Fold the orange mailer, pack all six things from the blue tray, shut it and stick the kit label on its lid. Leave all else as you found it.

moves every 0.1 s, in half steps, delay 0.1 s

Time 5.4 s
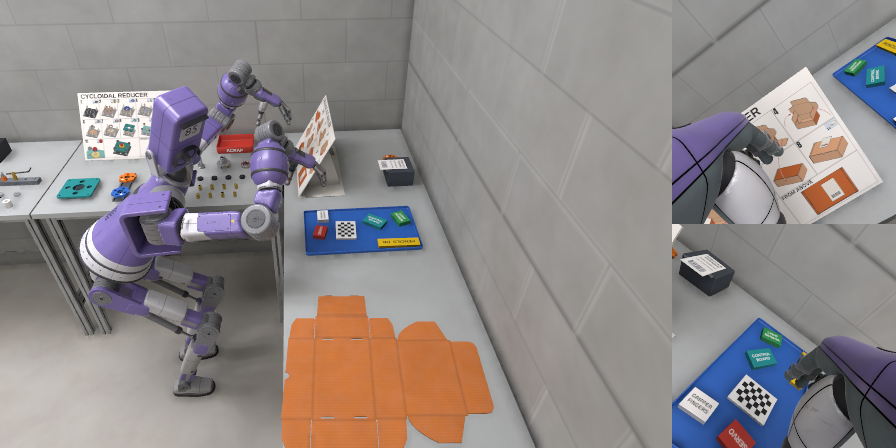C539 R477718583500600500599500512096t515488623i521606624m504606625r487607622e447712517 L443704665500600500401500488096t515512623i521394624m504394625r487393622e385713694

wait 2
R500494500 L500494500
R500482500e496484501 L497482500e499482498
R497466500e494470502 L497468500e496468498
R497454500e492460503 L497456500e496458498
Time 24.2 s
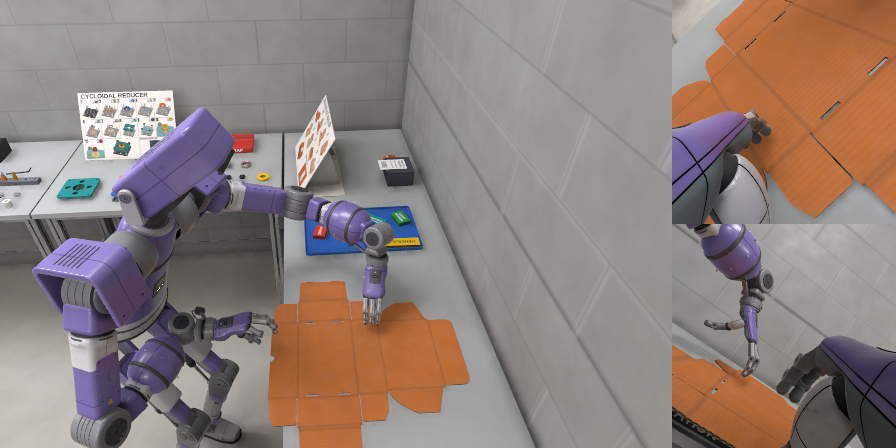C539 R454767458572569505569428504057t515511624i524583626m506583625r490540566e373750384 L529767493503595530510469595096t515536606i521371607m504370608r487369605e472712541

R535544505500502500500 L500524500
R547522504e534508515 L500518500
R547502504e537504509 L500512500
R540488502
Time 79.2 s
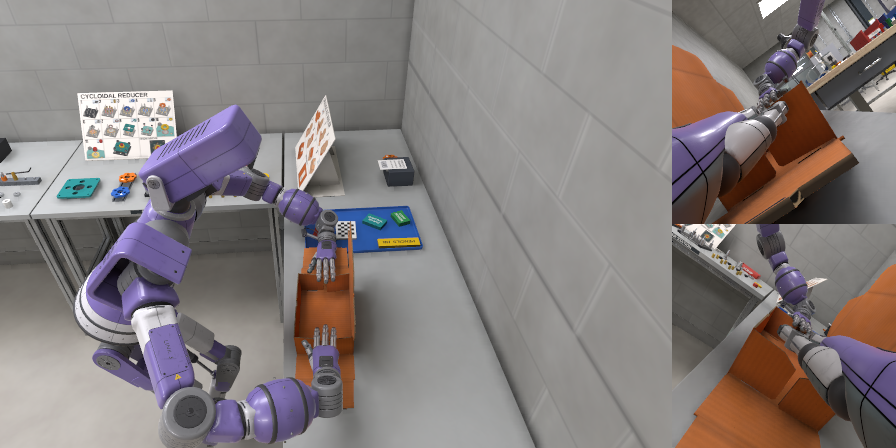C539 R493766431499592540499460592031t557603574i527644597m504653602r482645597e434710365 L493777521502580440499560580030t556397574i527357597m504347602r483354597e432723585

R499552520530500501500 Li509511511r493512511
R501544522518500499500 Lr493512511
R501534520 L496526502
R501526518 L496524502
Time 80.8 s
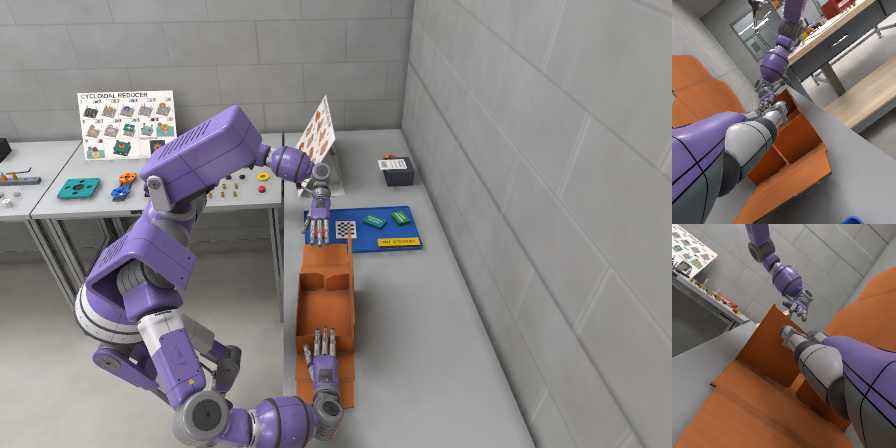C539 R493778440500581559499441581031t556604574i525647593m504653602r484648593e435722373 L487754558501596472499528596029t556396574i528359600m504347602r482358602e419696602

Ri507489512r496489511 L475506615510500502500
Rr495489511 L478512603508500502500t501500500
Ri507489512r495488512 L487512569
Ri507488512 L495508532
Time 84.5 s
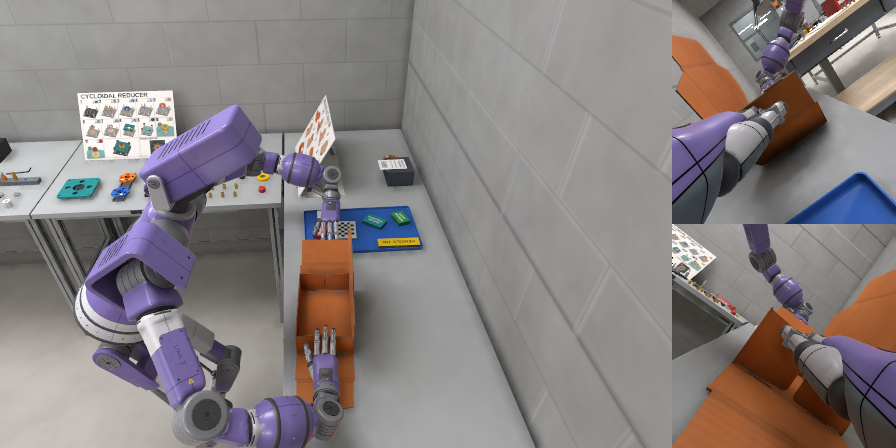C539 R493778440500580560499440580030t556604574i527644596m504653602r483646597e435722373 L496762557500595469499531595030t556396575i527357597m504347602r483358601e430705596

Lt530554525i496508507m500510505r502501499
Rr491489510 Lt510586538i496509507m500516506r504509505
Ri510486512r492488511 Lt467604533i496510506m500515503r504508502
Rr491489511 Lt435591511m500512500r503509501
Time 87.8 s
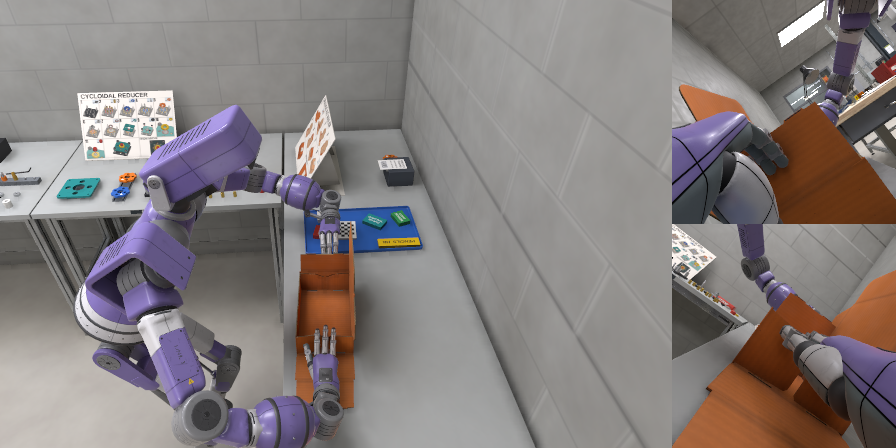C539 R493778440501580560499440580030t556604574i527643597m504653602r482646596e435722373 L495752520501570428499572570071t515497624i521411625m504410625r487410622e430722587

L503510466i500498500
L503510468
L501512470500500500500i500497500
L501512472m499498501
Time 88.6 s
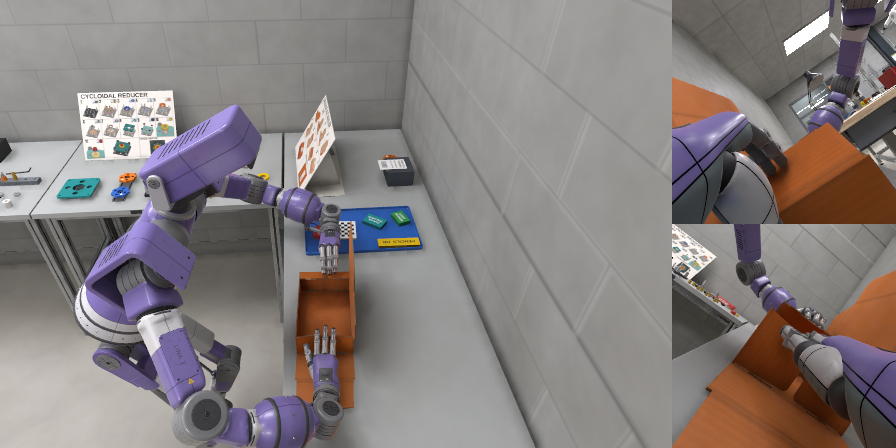C539 R493778440501580560499440580030t556604574i527643597m504653602r482646596e435722373 L496755509501566425499575566072t515496624i521410625m504410625r487410622e431727583

Rr494487512
hold
Ri510487512 Lt500499500i500501500r500501500
Rr494487511 L502504496508500500500t500495500i500505500m500505500r500505500
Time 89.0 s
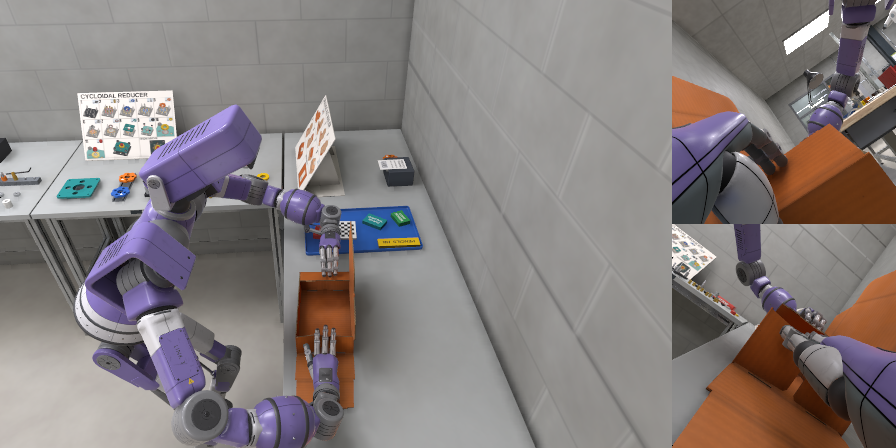C539 R493778440501580560499440580030t556604574i527644597m504653602r482645597e435722373 L496755509501567425499575567072t515496624i521410625m504409625r487410622e431727583

L502506494516500499500
Ri510487512 L502506492524500501500t500495500i500505500r500505500
Rr494486512 L502508492528500501500t500495500i500505500m500505500r500505500
Ri510487512 L502508492530500501500i500505500m501505500r500505500
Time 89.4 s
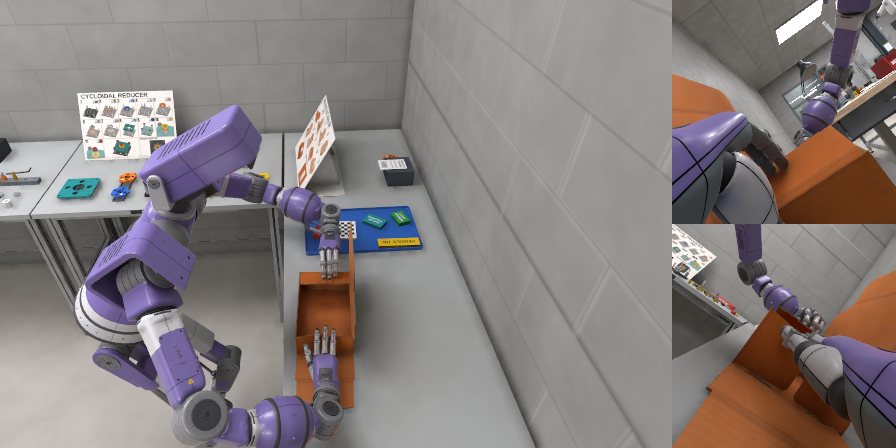C539 R493778440501580560499440580030t556604574i527644596m504653602r482643598e435722373 L496756508501575434499566575064t515491624i521414625m504412625r488415622e432724584

Rr494487512 L502508492530500501500t500496500i500505500m500505500r500505500
L502510492530500501500t500501500i500505500m500505500r500505500e518470509
L502514492532500501500t500497500i500502500m500501500r500502500
Rr494487512 L502518496532500501500t500493500i500503500
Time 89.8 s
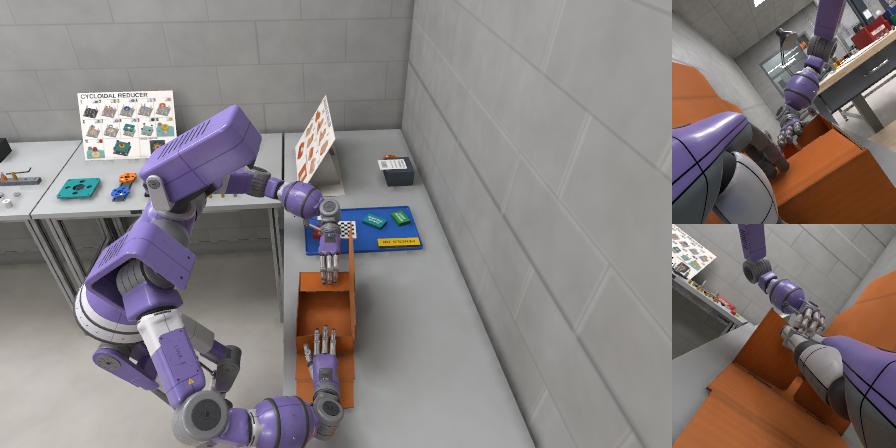C539 R493778440501580560499440580030t556604574i527644596m504653602r482644598e435722373 L496758507501587451499549587057t515489624i521418625m504416625r488421622e436718586

L502520498530500501500t500492500i500504500m500501500r500501500
Rr494488512 L502522498528500501500t500493500m500503500
L502522496528500501500t500495500i500505500m500504500r500503500
Ri509487511r494489511 L502524496528500501500t500495500i500505500m500504500r500503500
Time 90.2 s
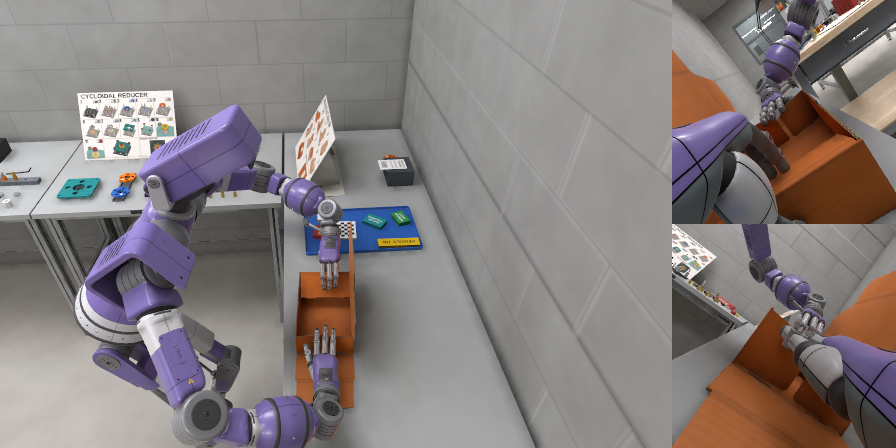C539 R493778440501580560499440580030t556604574i527644596m504653602r482645597e435722373 L496763508500596471499529596048t515482624i521421625m504418625r488422622e440715586

L502526496530500501500t500495499i500506499m500504499r500504500
Ri509487511 L502526496528500501500t500495499i500506500r500504500
Ri509487511r494488511 L502524496526500499500t500495499i500505500m500503500r500504500
Ri509486512 L502520498522500499500t500495499i500504500m500503500
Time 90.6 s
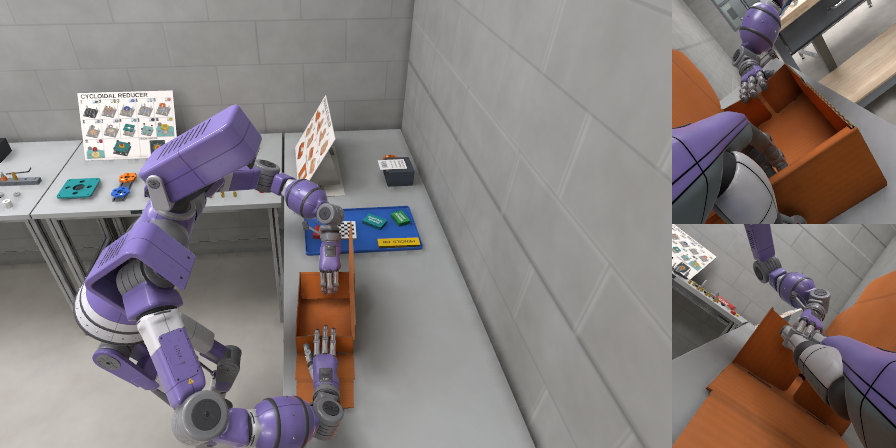C539 R493778440501580560499440580029t556604574i527643597m504653602r482646597e435722373 L496767508500600491498509600040t515479624i521425625m504422624r488426622e444714583

Ri509487511r494488512 L502516500520500501500t501493499i500505499m500503500r500502500
L500514500518500501500t501492499i500505499m500503500r500502500
Ri509488511 L502510502514500499500t501492499i500505500m500503500r500502500
L502508502510500500500t500491499i500505500m500503500r500502500
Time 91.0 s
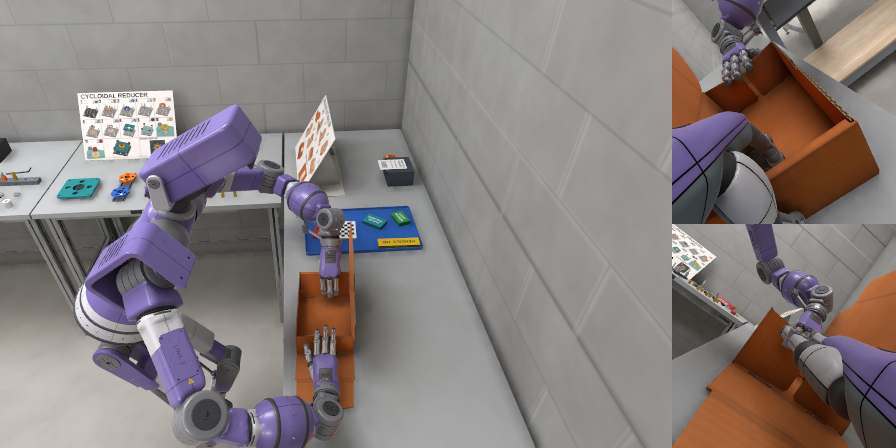C539 R493778440501580560499440580029t556604574i527643597m504653602r482646596e435722373 L496770509500600504498496600032t515474623i521429624m504425625r488429622e447713581

Ri509488512r494487513 Lt500491498i500506499m500504499r500503500
Ri509486513 L502504502t500490498i500508499m500504500r500503500
Ri509487512r494486513 L500504502498502500500t501488497i500509498m500504499
L500502504494502500500t501487497i500510498r500503499
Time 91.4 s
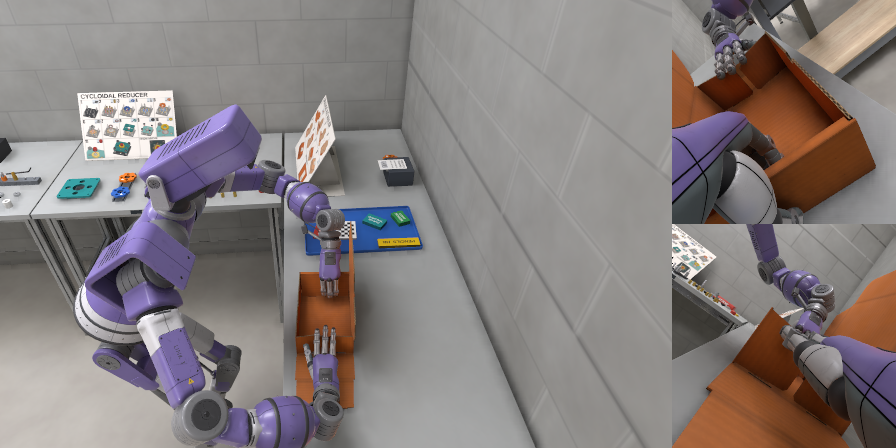C539 R493777440501580560499440580030t556604574i527644597m504653602r482646596e435722373 L496770509500600507498493600027t515472623i521430625m504429625r488431622e447713581

L502502506490500500500t501486496i499511497m500504499
Rr494488511 L502500506486500501500t501485496i499511498r500503499
L502500506484500501500t501485495i499512497m500504499
L502498506486500501500e487498513
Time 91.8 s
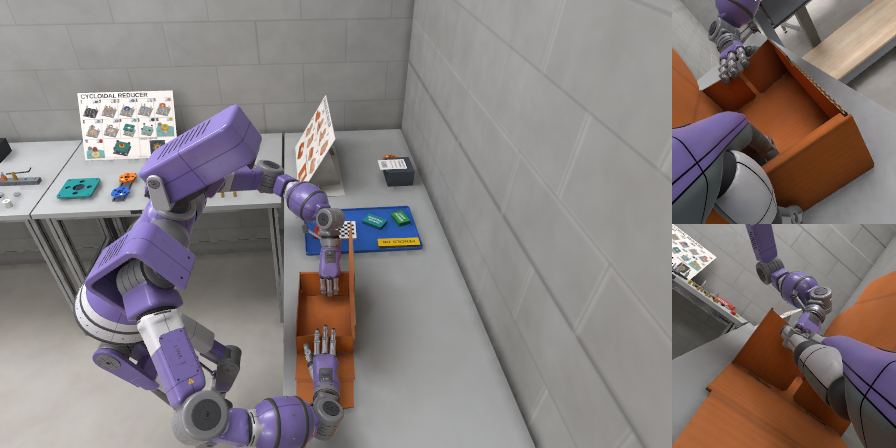C539 R493777440501580560499440580030t556604574i527643597m504653602r482644598e435722373 L495770510500600499499501600024t515469623i521431625m504430624r487432621e444714583

L502498506486498501500t501484495i500515496m500506499r500504499
L502496504
L502498504496500500500t501483494i500516495m501507498
Lt502482494i500517495m501507498r501505499
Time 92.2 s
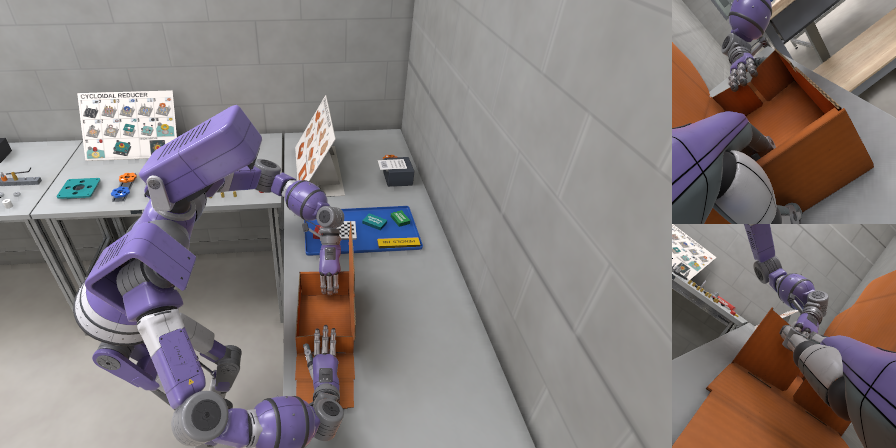C539 R493778440501580560499440580030t556604574i527643597m504653602r482645598e435722373 L495770510500600492499508600021t515467623i521432625m504432625r487432621e443714584

Ri508487512 Lt502481494i499517495m501507498
Rr494489510 Lt502481494r501504499
Lt502480493i499516495m500506498r500504499
L502498496t502478492i500516495m500506498
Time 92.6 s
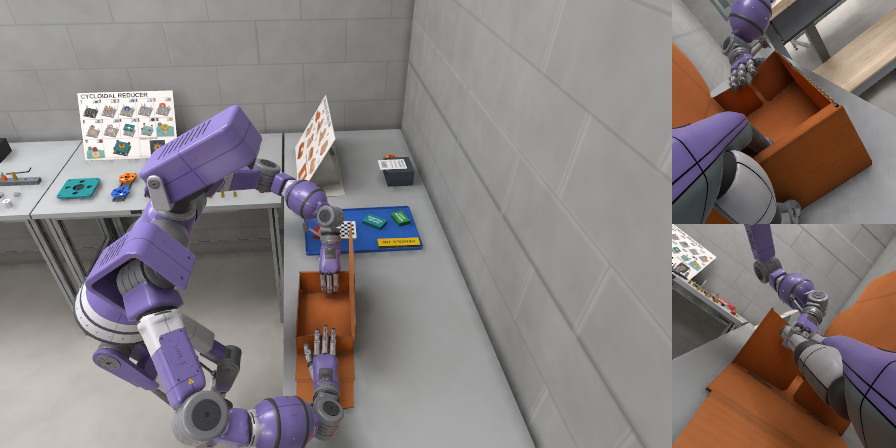C539 R493778440501580560499440580030t556604574i527643597m504653602r482644598e435722373 L495770511500600492499508600013t516464622i520437625m505436624r488436621e443714585

L500498494t502478491i500517494m500506498r500503499
Rr494488511 Lt502477490m500506498r500503499
Ri508487511 Lt503475489i499516494m500505498r500501500
Li499515494m500504499r500501500
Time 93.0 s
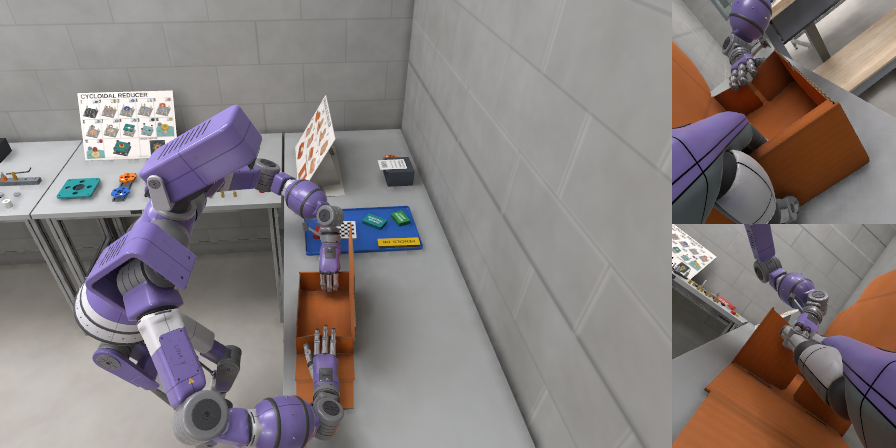C539 R493778440501580560499440580030t556604574i527643597m504653602r482644597e435722373 L495770511500600492499508600005t515461622i521442624m505441622r488439620e442713585

Ri508487511 Lt503475489i499516494m500505499
Lt503474487i499517493m500506498r500501500
Ri508487511r494488512 L502500494498500500500t503472487i499518493m500507498r500501500
L502504494496500500500t504470485i499519491m500507497
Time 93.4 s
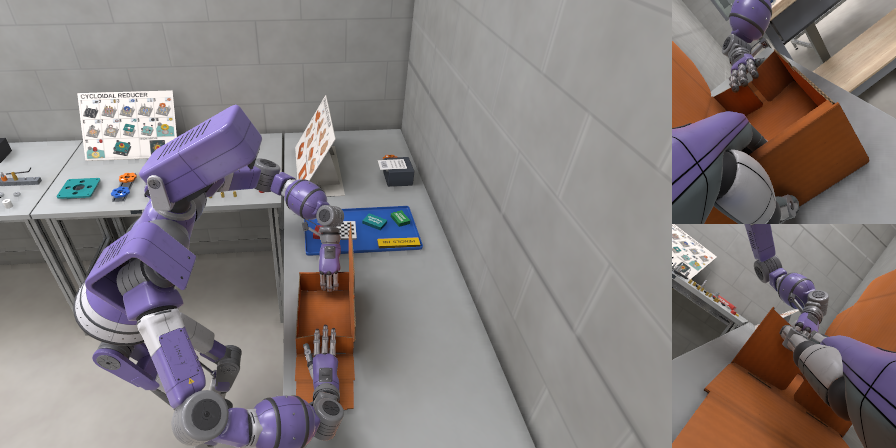C539 R493778440501580560499440580029t556604574i527642597m504653602r482645597e435722373 L495770511500600492499508600004t515461622i521443624m504441623r488440620e442713585

Ri508487512r494488512 L500508496492500500500i499520491m500508497r500502500
Ri508487512r494488512 L500510496490500500500t504469484
L500512498490500500500t504468483i499521490r500502500
Ri508489511 L498518498492500500500t504467482m501508496r500503499
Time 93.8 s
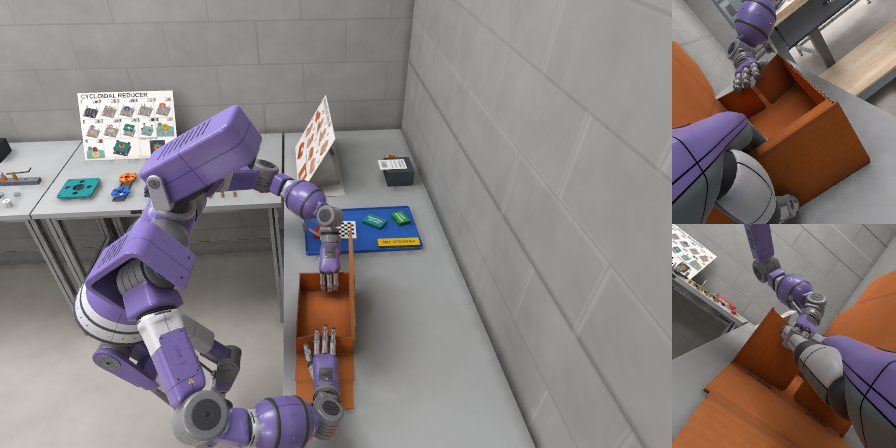C539 R493778440501580560499440580029t556604574i527643598m504653602r482646596e435722373 L496771511500599486498514599003t516461622i523443624m504442623r488440620e441715585

Rr494488511 L496520498
Ri508489510 L496522496506502502500
Ri508489510r495488512 L496524494520502503500i496522489m500510495
Rr495488512 L494524490530502503500t505465480i496521490m500508497
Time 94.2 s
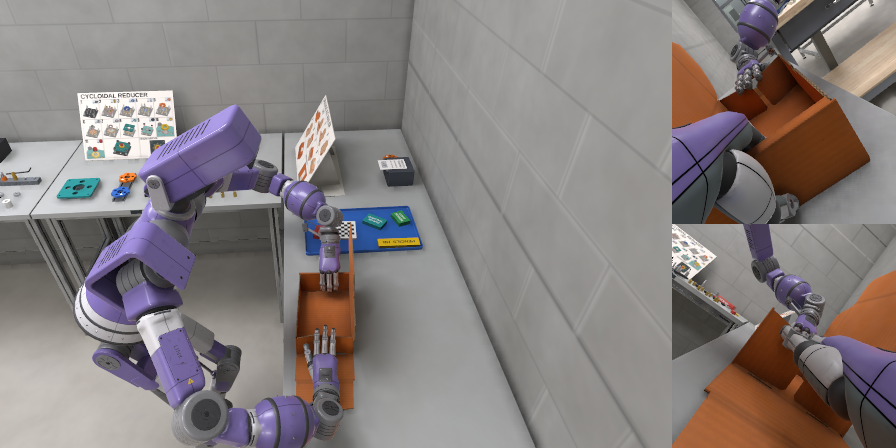C539 R493778440501580560499440580030t556604574i527644597m504653602r482645597e435722373 L496771511501599489498511599003t516460622i523443624m505442623r488441620e441714585

Ri508488511 L494526490536502502500
Rr495487512 L494526490538502502500
L494528492536500504500
Rr495487512 L494528494534500505500e533494473
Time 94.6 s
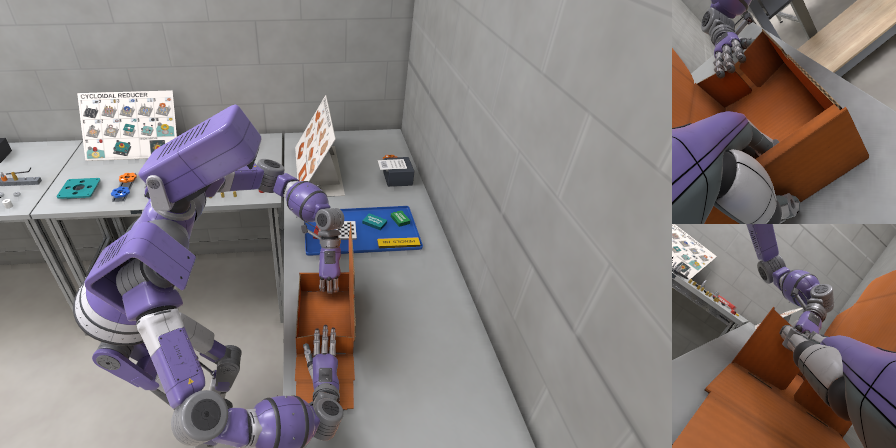C539 R493778440501580560499440580030t556604574i527644597m504653602r482645597e435722373 L496771510501599513498487599003t516462623i526444624m505443623r488442620e448712581

Rr495487512 L494528496528500503500
hold
Rr495487512
L494526502504502504500
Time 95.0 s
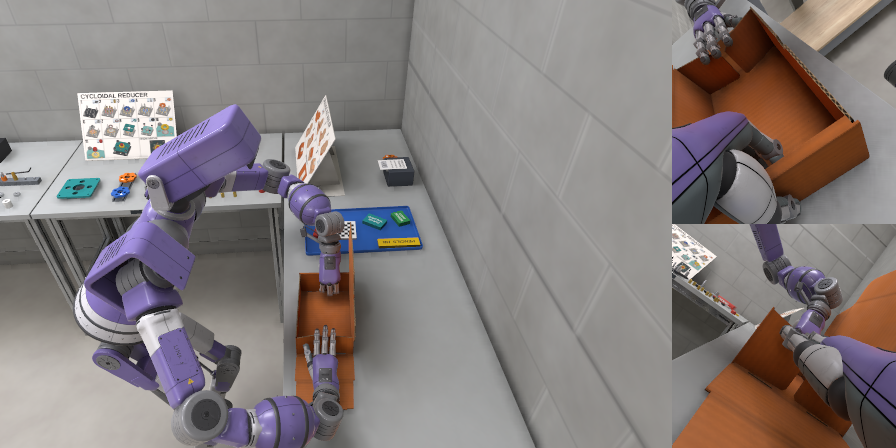C539 R493778440501580560499440580030t556604574i527644597m504653602r482644597e435722373 L496771510501597524497476597004t516463623i525445623m505444622r488443619e452711578

Rr495487512
hold
L494526502500502502500
L494524504490502502500
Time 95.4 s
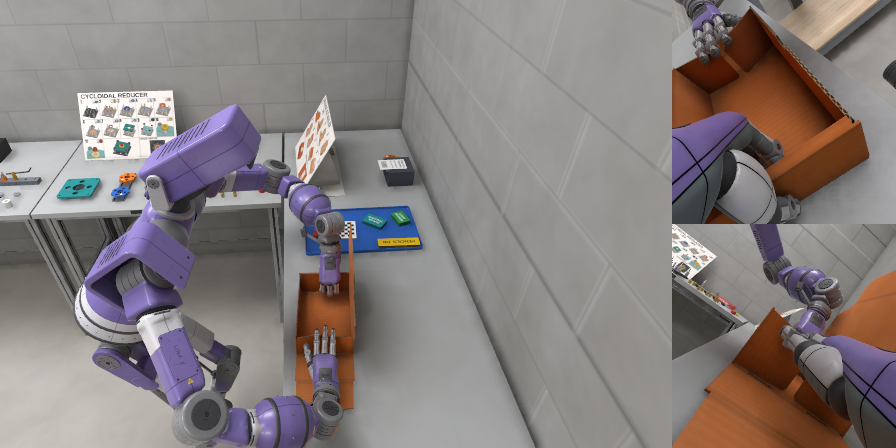C539 R493778440501580560499440580030t556604574i527644597m504653602r482644598e435722373 L496771510501597524497476597004t516463623i525445623m505444622r488443619e452711578

L494524506480502503500
Ri507488511 L492524506470502503500
L492524506464502502500
L492524506460502502500
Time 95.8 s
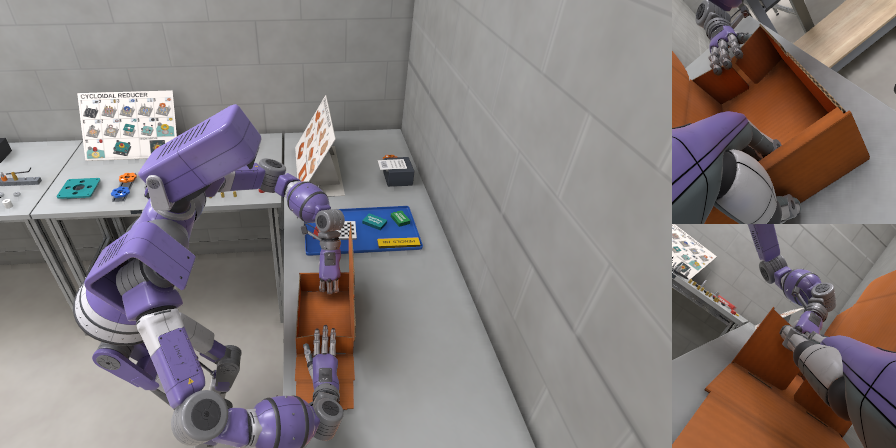C539 R493778440501580560499440580030t556604574i527643597m504653602r482644598e435722373 L496771510501600505498496600003t516462623i526445624m505444623r488443619e446712583

L492524504464502502500
Rr495487512 L492524500480502503500
L492524496498502504500
L492524490518502503500
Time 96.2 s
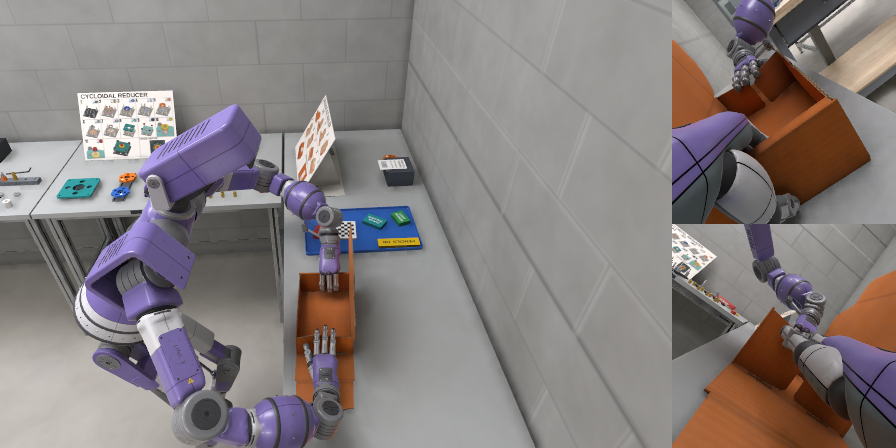C539 R493778440501580560499440580029t556604574i527643597m504653602r482644598e435722373 L496771511501599489498511599003t516461622i526444624m505442623r488441620e441714585

Ri507489510 L492526488534502503500
L491528486540502504500
L492528488540502504500
L492530490536502504500
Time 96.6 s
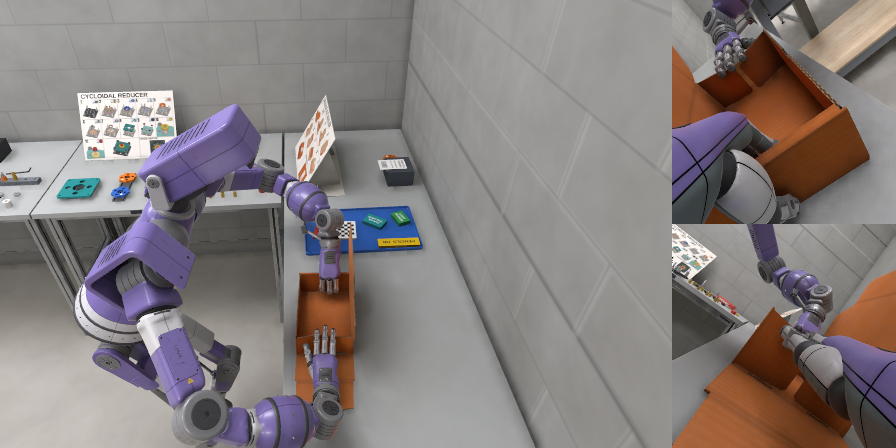C539 R493778440501580560499440580029t556604574i527643597m504653602r482644598e435722373 L496771510501599513498487599003t516462623i525445624m505444622r488443619e448712581

Rr495487513 L492530492528502503500
Ri508489510 L492528496516502503500
Rr495488513 Lt505461477i495516492r500501500
Rr495487513
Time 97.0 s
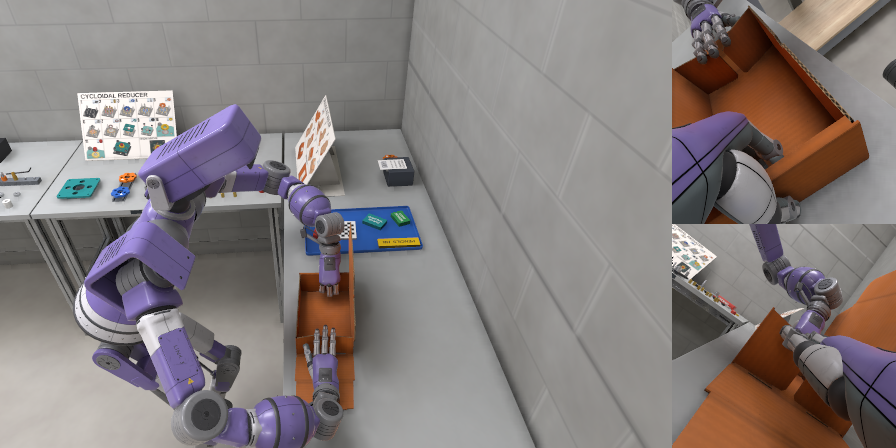C539 R493778440501580560499440580029t556604574i527643597m504653602r482646596e435722373 L495772510501597525498475597004t516464623i524446623m505445622r488443619e452711577

Ri508490509
Rr496485515
L498524500498500502500
Rr496485515 L498524500490500500500e488504510
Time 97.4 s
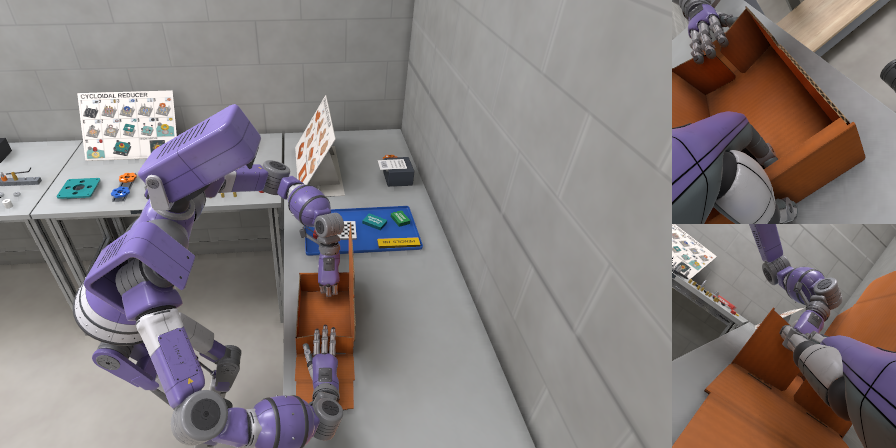C539 R493777440501580560499440580029t556604574i527643597m504653602r482646596e435722373 L495772510500597524498476597004t513464623i518446622m505444622r488444619e452711578

Rr496484515 L500524502480500501500
Rr496483515 L500522504470502501500
Rr496483515 L500522504462502502500
Rr495486512 L500520504460500502500
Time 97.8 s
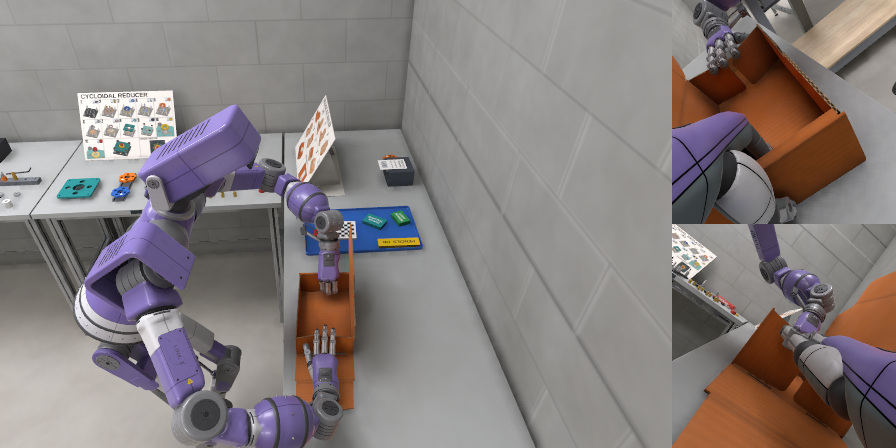C539 R493777440501580560499440580029t556604574i527642598m504653602r482644599e435722373 L495772510501600505499495600003t513463622i518445623m505444623r488443620e446712583

Rr495488511 L500520502464500502500t508462479i501518492r500502500
Ri508491509 L500522498478500501500
L500522494498500502500
Ri508491509 L496524490518502503500
